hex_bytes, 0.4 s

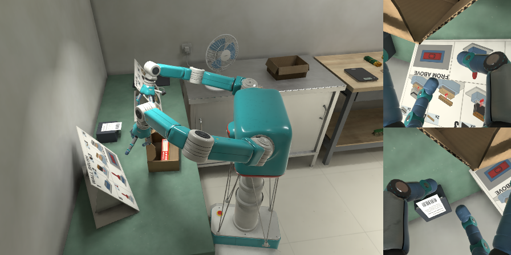R -278 808 1269, -27 93 -26, -77 -37 -52, 36, tips 0 -25 123, 97 0 108, 0 25 123, -96 0 108. L -262 808 970, -29 93 23, 82 37 -43, 36, tips 0 25 123, 95 0 110, 0 -25 123, -92 0 112. Base. Camera 1045, -1 60 80, 100 2 0

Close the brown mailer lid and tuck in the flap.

8757489778407AE8E1B7980080080080D8007EE80080080080080080087C8B396D7B17A06EAB678008008007FE800804800800800800800800800800800
